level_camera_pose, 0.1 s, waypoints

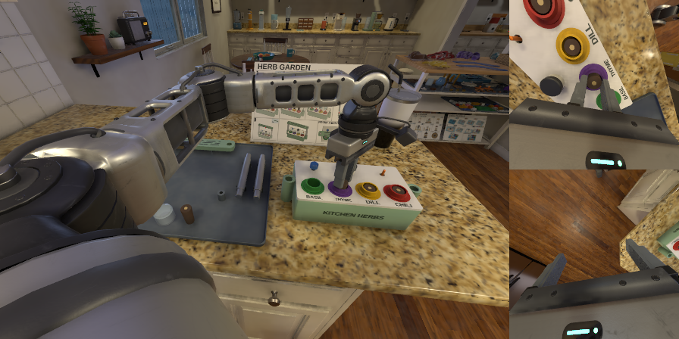R 466 97 -79, 0 100 0, -69 0 72, 110. L 209 319 345, 6 99 -8, -78 0 -62, 25. Base. Head 46 40. Camera 437, 0 64 77, 100 0 0
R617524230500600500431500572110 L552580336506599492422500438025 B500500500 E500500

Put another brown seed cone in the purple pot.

L552581336506600492422500437036 E499499
